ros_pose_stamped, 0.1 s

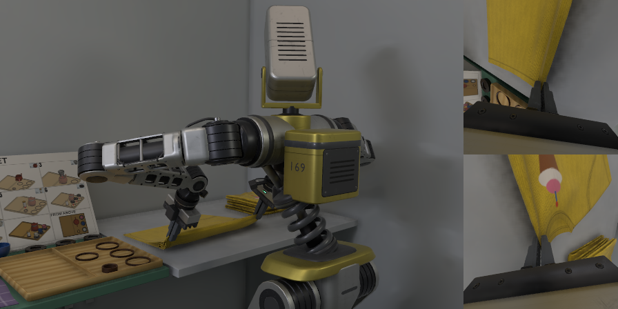R 399 -232 45, 48 4 -88, 87 8 48, 5. L 363 152 45, 48 5 -88, -87 -8 -48, 3. Base. Camera -767 875 432, 76 -64 -11, -64 -77 1
right_pose: {position: {x: 0.3991, y: -0.2323, z: 0.0449}, orientation: {x: 0.652, y: 0.716, z: 0.183, w: 0.168}}
right_gripper: {position: 0.0047}
left_pose: {position: {x: 0.3625, y: 0.1515, z: 0.0447}, orientation: {x: -0.717, y: 0.652, z: -0.167, w: 0.184}}
left_gripper: {position: 0.0035}
base: {forward: 0.0000, left: 0.0000, turn_left: 0.000}

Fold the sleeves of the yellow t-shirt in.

right_pose: {position: {x: 0.3893, y: -0.2332, z: 0.0374}, orientation: {x: 0.649, y: 0.713, z: 0.195, w: 0.181}}
right_gripper: {position: 0.0060}
left_pose: {position: {x: 0.3523, y: 0.1513, z: 0.0363}, orientation: {x: -0.713, y: 0.649, z: -0.179, w: 0.197}}
left_gripper: {position: 0.0000}
base: {forward: -0.0001, left: 0.0000, turn_left: 0.000}
